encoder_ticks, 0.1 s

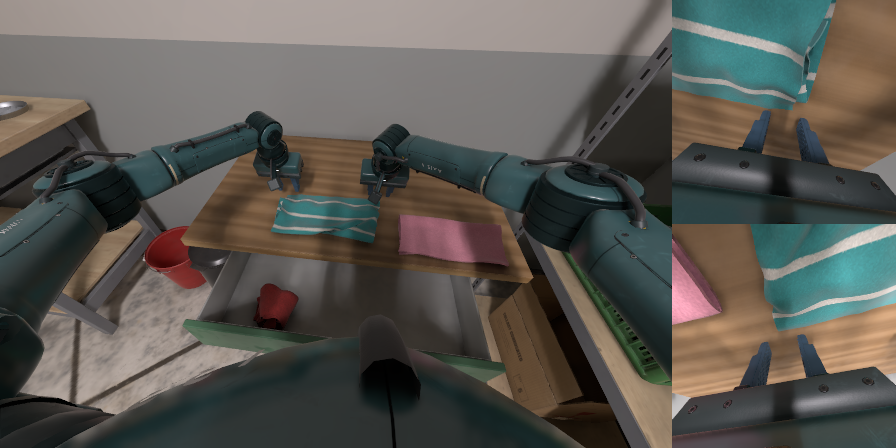R joints 81 4 -97 50 -110 62 -128, 659 -27 842, 41 2 -91, -1 100 2, 38. L joints 74 32 -79 64 68 -69 34, 644 227 842, 32 -3 -95, 0 100 -3, 38. Torso joints 366. Base. Camera 108 12 1293, 67 10 -73, 15 -99 0
2974,2092,943,2612,793,2753,596,38,2885,2407,1147,2779,2821,1260,2438,38,366,0,0,2048

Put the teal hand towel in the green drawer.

2967,2088,938,2611,786,2748,609,38,2874,2406,1146,2773,2813,1274,2441,38,365,0,0,2048
